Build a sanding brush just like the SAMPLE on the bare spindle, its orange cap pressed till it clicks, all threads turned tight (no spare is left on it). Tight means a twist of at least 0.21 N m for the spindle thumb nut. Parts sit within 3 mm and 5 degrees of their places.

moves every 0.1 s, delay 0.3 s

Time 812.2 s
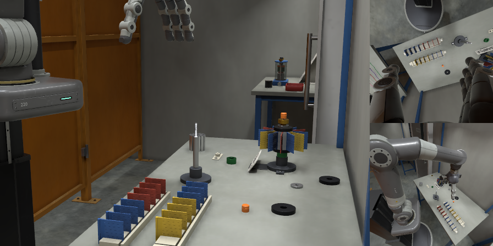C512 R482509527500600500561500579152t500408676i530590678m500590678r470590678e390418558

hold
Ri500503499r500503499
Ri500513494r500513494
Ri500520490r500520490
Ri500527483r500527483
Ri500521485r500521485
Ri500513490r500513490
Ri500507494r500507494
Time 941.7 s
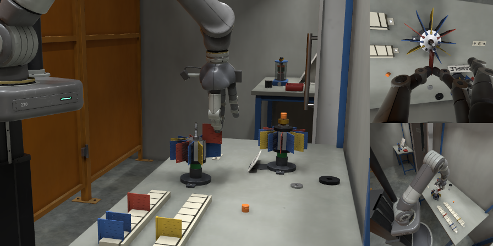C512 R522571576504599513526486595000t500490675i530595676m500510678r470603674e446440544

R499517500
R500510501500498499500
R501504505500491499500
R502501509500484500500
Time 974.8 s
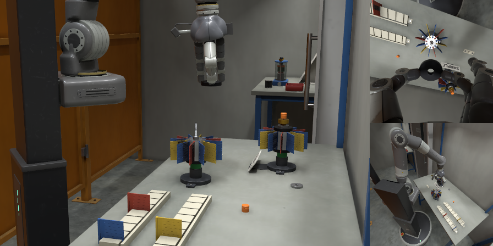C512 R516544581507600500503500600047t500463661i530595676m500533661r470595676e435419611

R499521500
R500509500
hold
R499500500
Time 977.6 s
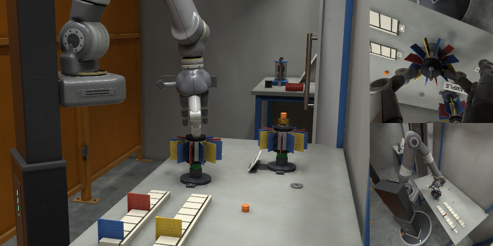C512 R507577581506600499500501600059t500458667i530616664m500540668r470620661e455424603

R502472499501505500500t500504499i500500501m500495500r500502498
R507460499501508500500t500498500i500501499m500499498r500504497
R514454498500510501500t500504497m500500498
R526457495500511502500m500500497
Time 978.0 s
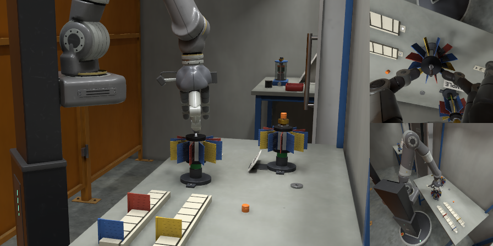C512 R507573581506600499503501600044t500464661i530624657m500532662r470621660e452423604

R536464493500512502500t500501497m500496499
R544475491500512501500t500499499
R550484491501511501500t500502500m500499499
R552493490501511501500t500508498i500502498m500494497r500497503
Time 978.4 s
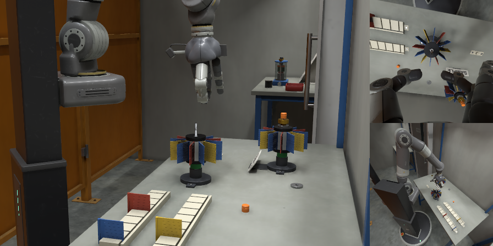C512 R515554580505600498518501598041t500468658i530621661m500532661r470624657e442420609

R553501490500512501500t500503500i500504496m500499500r500500499
R552507490500512500500t500502499i500503497m500495499r500498502
R551513491500511500500t500498501i500503497m500502501r500501499
R547521491500511500500r500504496
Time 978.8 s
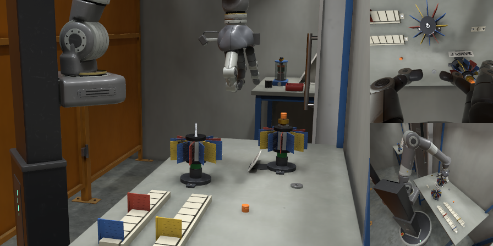C512 R537548575503600498536500593033t500471657i530619662m500527659r470624658e455424606

R544528490500512499500t500499501i500503497r500503497
R538535491500512499500i500503497r500503497
R532542494500511499500r500504496
R525547495500511499500i500505496r500504496
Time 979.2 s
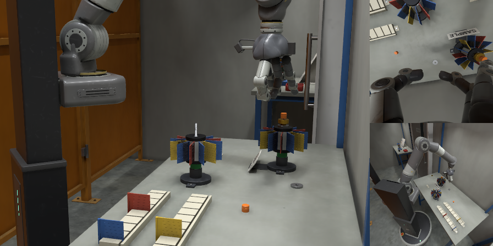C512 R559555572501600498552501585034t500470658i530617663m500528659r470622659e476434603

R520549496500511499500
R514551497500511499500i500506495
R510552497500511499500i500505496
R506550498501511499500i500504496
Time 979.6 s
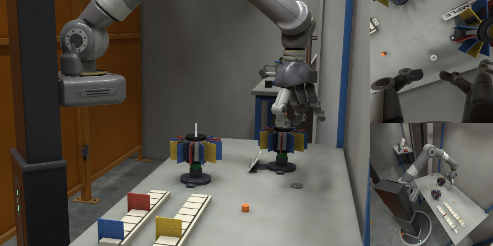C512 R572574569500600499567501575035t500470658i530617663m500528660r470622659e493449600

R503545499501510499500
R501534500500507499500
R500523500500505499500e508513503
R499511500e504506503
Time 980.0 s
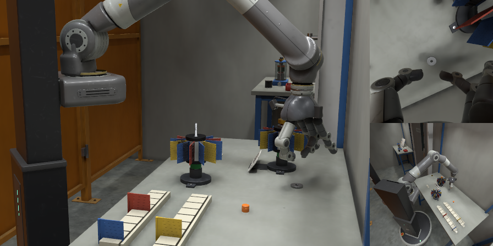C512 R577596568499600500578501562035t500470658i530623658m500528660r470622660e504464598

hold
hold
R500500500
R500502500
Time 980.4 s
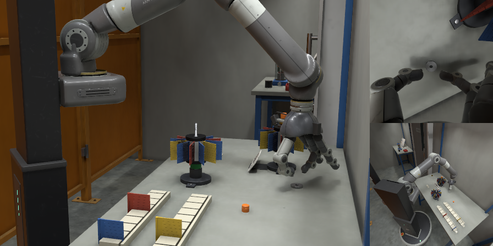C512 R577604568499600500582500557035t500470658i530624657m500528660r470622660e508471598

R500508500
R500513500
R500515500
R500513500
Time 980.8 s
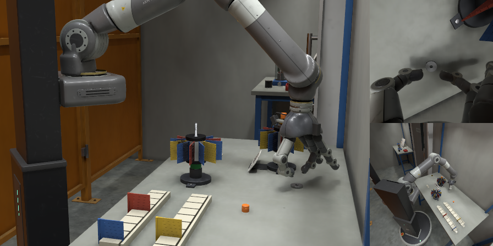C512 R577605568500600500582500557035t500470658i530624657m500528660r470622660e508471598

R500510500
R500508500t500504500m500496501r500503497
R500505500t500505500
R500502500m500495500
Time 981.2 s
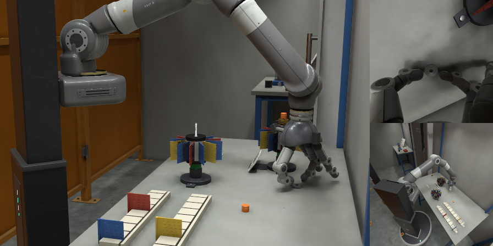C512 R577611568499600500582500557035t500470658i530624657m500528660r470622660e510475598

R500501500t500503500m500495500
Rt500498500m500499500
R500502501t500500499i500498502m500496498r500502498
Rt500501498i500493506m500495497r500498502
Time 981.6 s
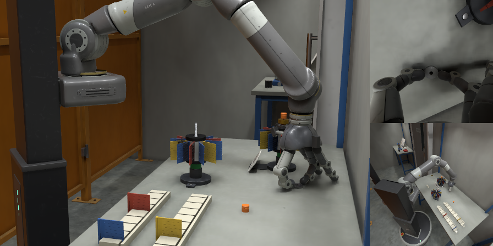C512 R577613568500600500582500557027t500474658i530624657m500524660r470621660e511477597

R500500500t500502499i500493506r500495504
R499499500t500503499i500492506r500494505
R499498500i500492506m500496499r500494505
Ri500492506r500494504
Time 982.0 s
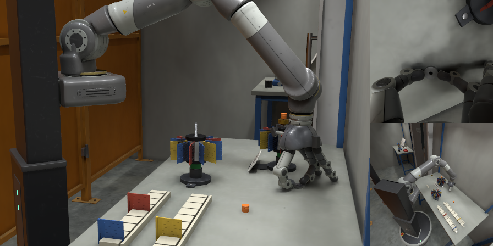C512 R577613568500600500582500557027t500473657i530620661m500523659r470619662e511477597

R500500499i500492505r500495504
Rt500503499i500492505
R499503499i500492505r500498501
Ri500492505
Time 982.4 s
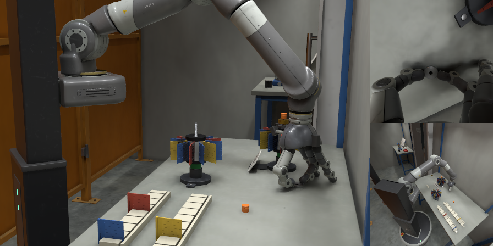C512 R577612569500600501582499557026t500473658i530613666m500523660r470613667e510476597

R498503499
Ri500492505m500495499
hold
hold
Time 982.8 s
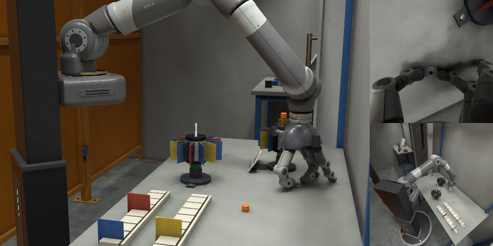C512 R577612569501600501582498557026t500473658i530610668m500523660r470611668e510476597

R497500498
R497497498
R498494499
R499490500
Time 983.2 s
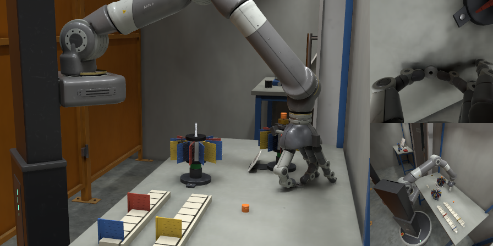C512 R577612569502600502582498557026t500473658i530609669m500522660r470610669e510476596

R500479501499498501500
R500468501499496500500t500504499i500498501
R498458501500494500500
R496452501500493500500
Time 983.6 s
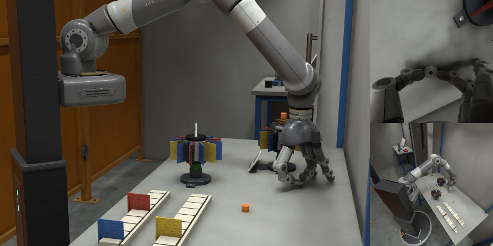C512 R577609568500600501582500557026t500473658i530603673m500522661r470605672e509474597

R493449502500493501500
R491449502500493501500
R488450502500492501500
R484451503500492501500
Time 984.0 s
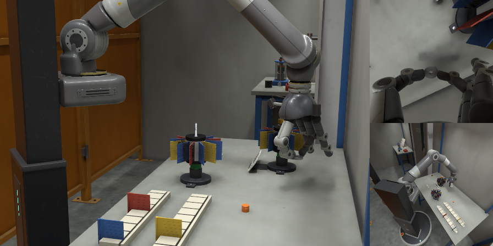C512 R575589568501600500576499565026t500474658i530601673m500523661r470605672e503462599

R480453504500493501500
R476454504500493501500
R472457505500493501500
R467460505500493501500
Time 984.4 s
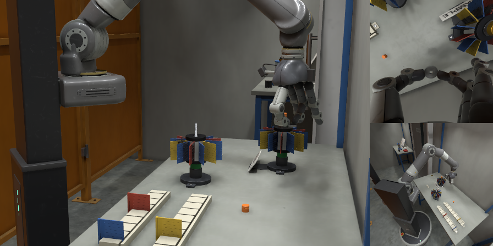C512 R569567570501600500568500574026t500474658i530601673m500523661r470605672e492448601

R463465506501492501500
R459469507501492501500
R457474507500493501500
R454478508500493501500
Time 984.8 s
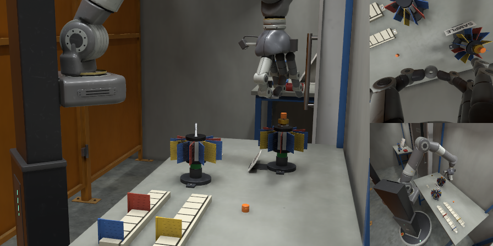C512 R556549572501600500559500581026t500474658i530601673m500523661r470605672e476435603

R452485509500493502500
R451492509500492502500
R452505510500492501500
R456518509500492501500
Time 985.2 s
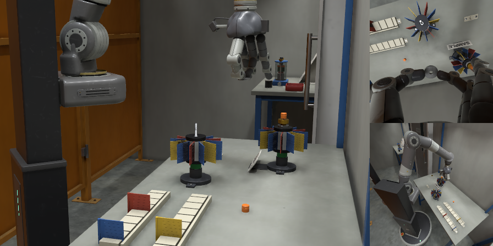C512 R536538575502600500549499587025t500474658i530601673m500523661r470605672e456424607

R466532507501493501500
R476542504501493501500
R486545502500493501500
R492541501500494501500
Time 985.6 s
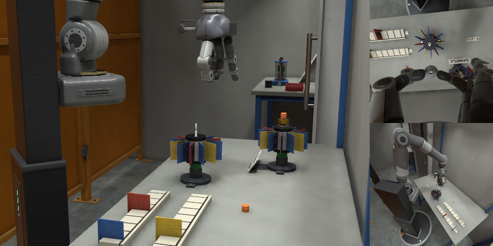C512 R516542579501600500538500593025t500474658i530601673m500523661r470605672e439419610

R496531501500495500500
R499521501
R499510500500498500500
hold
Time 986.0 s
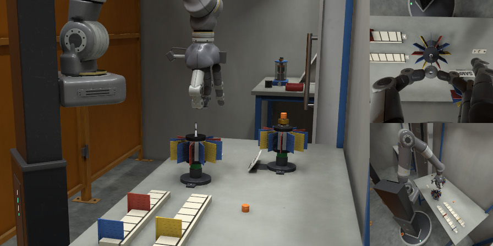C512 R510561580499600500528500596025t500474658i530601673m500523661r470605672e446421608

hold
hold
R493505502
R487509504
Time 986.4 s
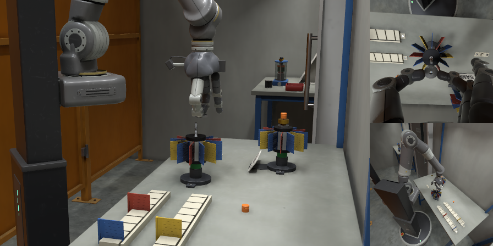C512 R510565580500600500526500597025t500474658i530601673m500523661r470605672e451422607

R490510503
R497509501
R500509500
R500507500
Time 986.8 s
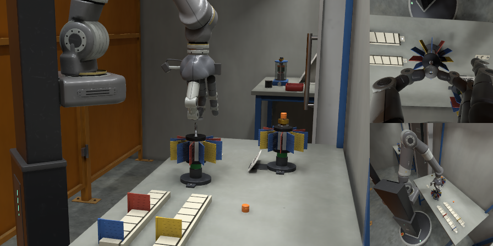C512 R507568581500600500526500597025t500474658i530601673m500523661r470605672e450422607

hold
hold
R500500500
hold
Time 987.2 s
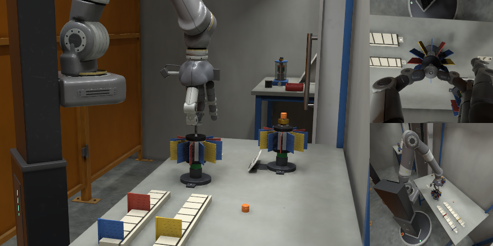C512 R506571581499600500526500597025t500474658i530601673m500523661r470605672e453423606

hold
hold
R500508500
R500516500
R500516500
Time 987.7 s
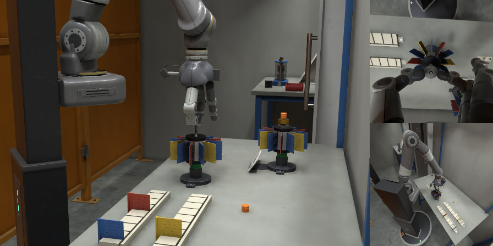C512 R506571581500600500526500597025t500474658i530601673m500523661r470605672e453423606

R500512500
R500508500
R500506500t500502499i500499500m500496498r500505497
Rt500501499m500498499r500502499
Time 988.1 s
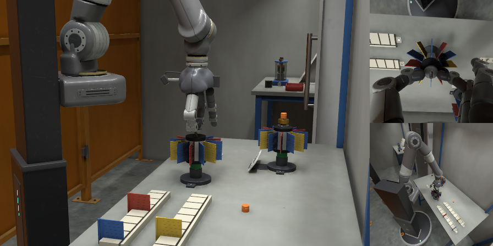C512 R507577581499600500526500597025t500474658i530601673m500523661r470605672e458425604

Rt500499500i500501500m500501500r500501500
Rt500498500i500501500m500503501
Rt500496500m500504501r500499501
Rm500504500r500497502
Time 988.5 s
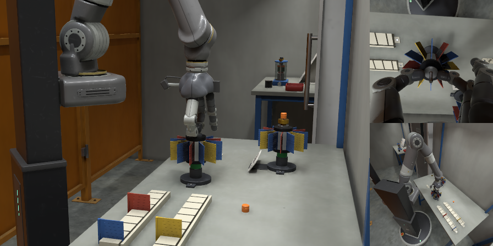C512 R507579581500600500526500597026t500473658i530600674m500523660r470607671e460426604

Rt500498500i500510494m500503500r500508494
R500497500t500498500i500515490m500503499r500511492
R501485501500498500500t500496500i500515490m500504499r500515489
R503472504500495500500t500497500i500513490r500512490
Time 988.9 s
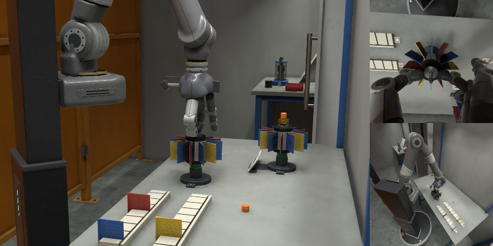C512 R507579581500600500526500597032t500471658i530601673m500526661r470605672e460426604

R511467514500492500500i500509493r500508493
R521469524500489500500i500506495r500504496
R529480533500488500500i500503497
R534492539500488500500
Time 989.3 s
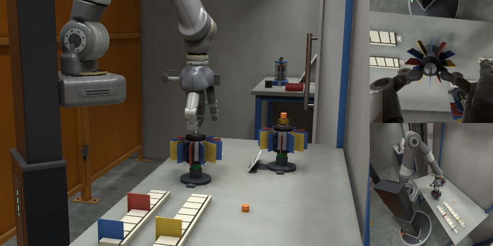C512 R507573582500600500522500597039t500468658i530618663m500530660r470620661e454424606

R535502541500488501500i500503497
R535507541500487500500i500503497
R535511541500487499500
R534513540501488500500i500503497
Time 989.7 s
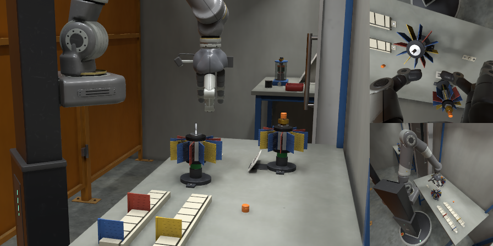C512 R519564595500600500505500600040t500467658i530621660m500531660r470620662e452423610

R534515540501488500500i500503497
R534516539500488499500
R533516539500488499500i500503497
R533515539501487499500i500503497
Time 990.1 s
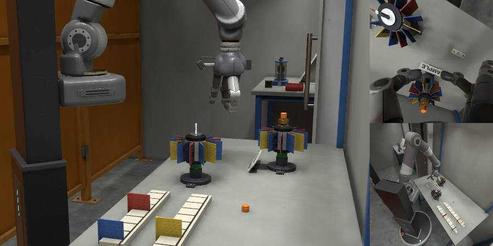C512 R534568614499600500485500599041t500467658i530620661m500531660r470620662e466428614

R534515538501487499500i500503497
R534516539501488499500i500506494
R534516539500488499500
R533516540500487499500
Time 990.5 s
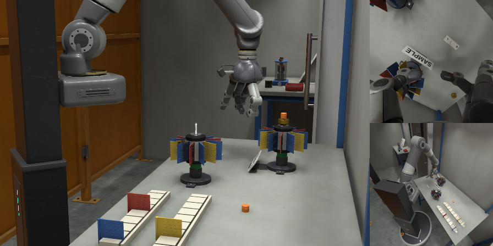C512 R549575631499600500467500594041t500467658i530618662m500531660r470620662e480437620

R533516540501487499500e524530520
R534516539501488499500e523532521
R534515539500488499500e522534519
R534516539500488499500
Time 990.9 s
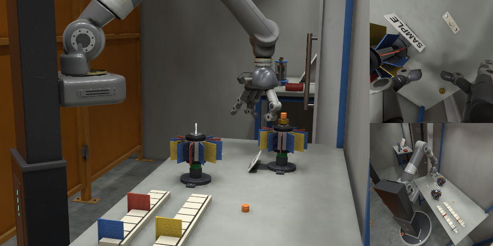C512 R564582649499600500449500586041t500467658i530619662m500531660r470620662e493449627

R533517538500488499500
R533518538501487498500
R530521535501488498500
R525524528500490499500
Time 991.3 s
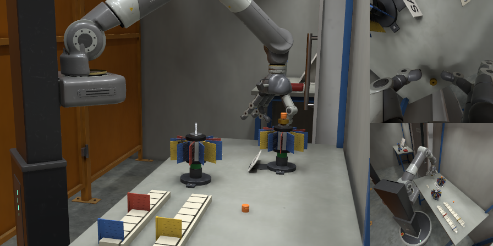C512 R579589667499600500434499575041t500467658i530619662m500531660r470620662e504465636

R516524517500492499500
R508519508501495499500
R503509501501498499500
R501502499
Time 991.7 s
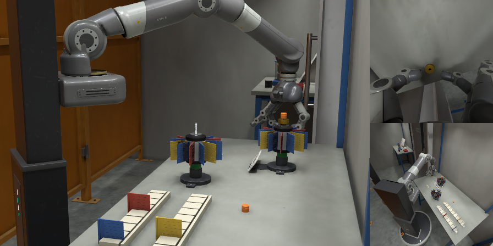C512 R592599682499600499421500562041t500467658i530619662m500531660r470620662e511488645

hold
R500500500500500499500
hold
hold
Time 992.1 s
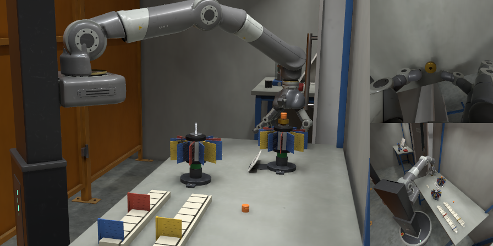C512 R594604684499600500418500558041t500467658i530619662m500531660r470620662e513494646

R500509500
R500518500
R500520500
R500515500t500505500m500496500
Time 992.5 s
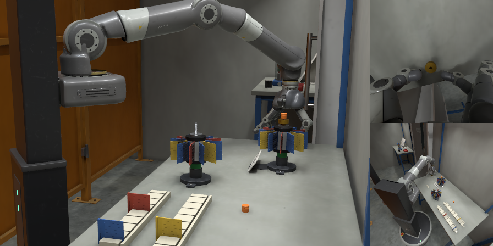C512 R594604684500600500418500558041t500467658i530619662m500531660r470620662e513493646

R500509500t500506500m500495500
R500505500m500495500
Rt500503500m500495500
R500501500t500497500m500495500
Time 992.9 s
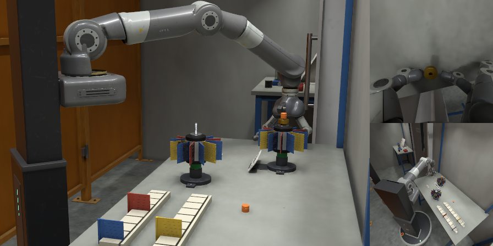C512 R594611684500600500418500558039t500468658i530619662m500530660r470620661e514499646

Rt500498500m500499500
Rt500503498i500504496m500495497r500503497
Rt500508496i500501500m500489494r500499500
R500500499t500510495i500497503m500484492r500496503
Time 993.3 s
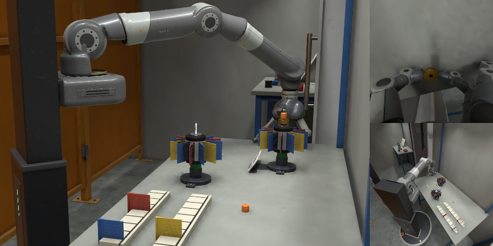C512 R594613684500600500418500558030t500471658i530619662m500524660r470620661e514500647

R500497499t500509496i500494505m500486493r500494504
R500486498t500510497i500492506m500485494r500494504
R498474496i500493505r500496503
R490464488500501500500t500511496m500484493r500499500
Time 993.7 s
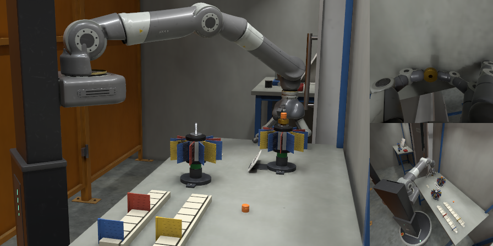C512 R594613684500600500418500558026t500472657i530617663m500522658r470615665e514500646

R481461479500502500500t500510496i500499500
R476465472
R472473467500502501500
R468479465
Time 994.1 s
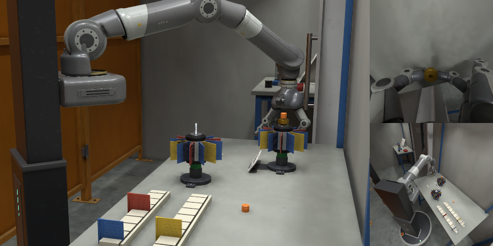C512 R591601680501600500419500559026t500473657i530606671m500522659r470605672e512489644

R467482463499502501500
R467485462499502501500
R467487462500502501500
R467487462500502501500
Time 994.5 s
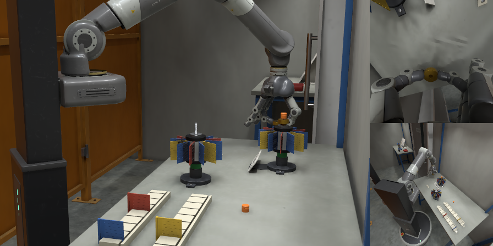C512 R578589666501600500420501561026t500473657i530602674m500522659r470602674e505466634

R467487461
R467487461500502501500
R467487462
R467487462500502501500
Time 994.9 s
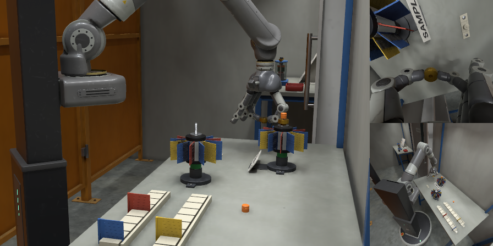C512 R564583649501600500422501563026t500473657i530602674m500522659r470602674e495450624

R468488462499502501500e474480488
R468488462499502501500e473481489
R467487462500502501500e472482487
R467487461500502501500
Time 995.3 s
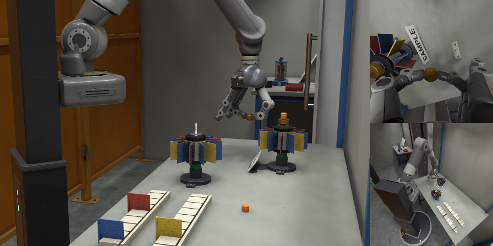C512 R549578631501600501424501565026t500473657i530602674m500522659r470602674e483439615

R467487461
R468488462500502501500
R468488462
R467487462500502501500
